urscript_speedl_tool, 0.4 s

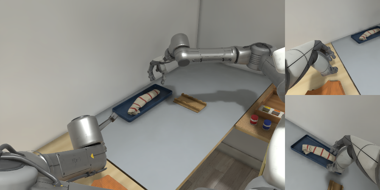R 48 579 1050, -5 100 -5, -71 -1 70, 46, tips 13 19 134, 26 82 136, 7 81 135, -11 44 71. L -175 578 599, 27 93 26, 70 0 -71, 31, tips 15 -27 134, 26 -74 135, 7 -74 135, -11 -43 71. Base. Camera 747, -2 54 84, 100 5 0

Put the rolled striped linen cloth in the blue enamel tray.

halt
